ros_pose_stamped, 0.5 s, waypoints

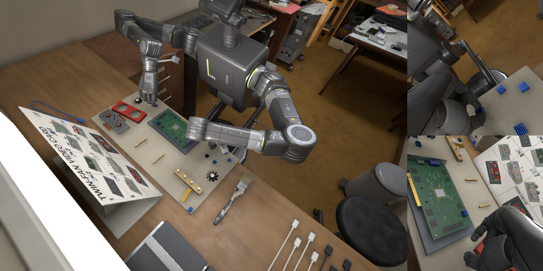R 410 -131 879, 1 0 -100, 79 61 1, 9, tips 15 30 124, 15 64 125, 7 44 73, -10 40 66, -21 39 59. L 374 194 835, 0 0 -100, 100 0 0, 1, tips 15 -35 124, 16 -57 126, 6 -44 70, -10 -40 62, -21 -40 55. Base. Camera 786 416 1531, -48 -33 -81, -66 75 9
right_pose: {position: {x: 0.4104, y: -0.1307, z: 0.8790}, orientation: {x: 0.441, y: 0.898, z: 0.003, w: 0.002}}
right_gripper: {position: 0.0093}
right_thumb: {thumb_x: 0.0151, thumb_y: 0.0297, thumb_z: 0.1239}
right_index: {index_x: 0.0154, index_y: 0.0643, index_z: 0.1251}
right_middle: {middle_x: 0.0066, middle_y: 0.0437, middle_z: 0.0733}
right_ring: {ring_x: -0.0100, ring_y: 0.0401, ring_z: 0.0661}
right_little: {little_x: -0.0214, little_y: 0.0390, little_z: 0.0593}
left_pose: {position: {x: 0.3743, y: 0.1939, z: 0.8346}, orientation: {x: -0.706, y: -0.708, z: 0.002, w: 0.001}}
left_gripper: {position: 0.0009}
left_thumb: {thumb_x: 0.0153, thumb_y: -0.0347, thumb_z: 0.1243}
left_index: {index_x: 0.0163, index_y: -0.0572, index_z: 0.1256}
left_middle: {middle_x: 0.0064, middle_y: -0.0440, middle_z: 0.0699}
left_ring: {ring_x: -0.0098, ring_y: -0.0398, ring_z: 0.0616}
left_little: {little_x: -0.0208, little_y: -0.0402, little_z: 0.0553}
base: {forward: 0.0000, left: 0.0000, turn_left: 0.000}

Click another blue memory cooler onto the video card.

right_pose: {position: {x: 0.3868, y: -0.1671, z: 0.8557}, orientation: {x: 0.268, y: 0.963, z: 0.002, w: 0.002}}
right_gripper: {position: 0.0091}
right_thumb: {thumb_x: 0.0152, thumb_y: 0.0301, thumb_z: 0.1243}
right_index: {index_x: 0.0149, index_y: 0.0636, index_z: 0.1252}
right_middle: {middle_x: 0.0066, middle_y: 0.0438, middle_z: 0.0747}
right_ring: {ring_x: -0.0100, ring_y: 0.0399, ring_z: 0.0663}
right_little: {little_x: -0.0209, little_y: 0.0388, little_z: 0.0593}
left_pose: {position: {x: 0.3789, y: 0.1016, z: 0.8673}, orientation: {x: -0.706, y: -0.709, z: 0.001, w: -0.003}}
left_gripper: {position: 0.0002}
left_thumb: {thumb_x: 0.0171, thumb_y: -0.0507, thumb_z: 0.1190}
left_index: {index_x: 0.0189, index_y: -0.0412, index_z: 0.1195}
left_middle: {middle_x: 0.0064, middle_y: -0.0440, middle_z: 0.0652}
left_ring: {ring_x: -0.0097, ring_y: -0.0408, ring_z: 0.0571}
left_little: {little_x: -0.0209, little_y: -0.0403, little_z: 0.0523}
base: {forward: 0.0000, left: -0.0001, turn_left: 0.000}
